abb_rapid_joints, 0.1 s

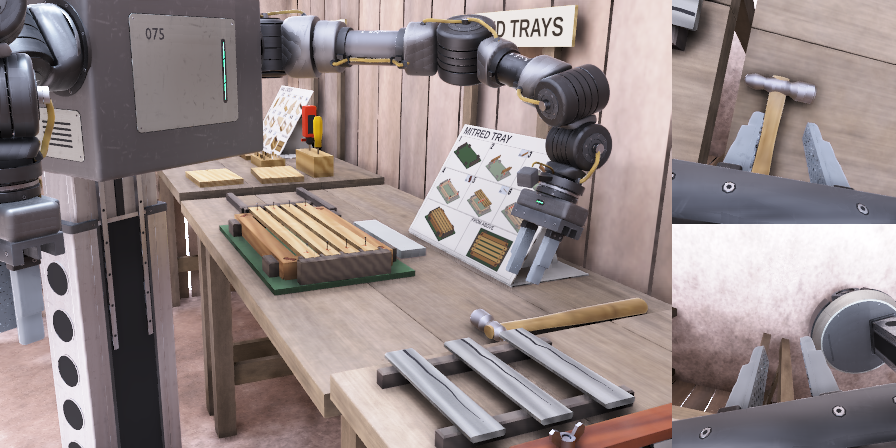R joints 125 71 -125 135 -81 6 -116, 348 -431 187, 0 0 -100, -100 6 0, 34. L joints 92 20 -115 53 -70 39 2, 611 229 102, -22 -32 -92, -83 56 0, 41. Torso joints 710. Base. Camera 910 -727 434, -55 80 -26, 82 57 0
T_ROB_R: MoveAbsJ [124.7,71.2,-125.0,135.1,-81.5,6.4,-115.5], vmax, fine, tool0;
T_ROB_R: g_MoveTo 33.8;
T_ROB_L: MoveAbsJ [91.8,20.3,-115.1,53.5,-70.3,38.5,1.8], vmax, fine, tool0;
T_ROB_L: g_MoveTo 40.8;
Set_torso [710.2];
Set_base [0.0,0.0,0.0];

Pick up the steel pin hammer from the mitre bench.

T_ROB_R: MoveAbsJ [124.7,71.2,-125.0,135.1,-81.4,6.4,-115.6], vmax, fine, tool0;
T_ROB_L: MoveAbsJ [91.8,20.5,-114.8,53.7,-70.1,38.1,2.1], vmax, fine, tool0;
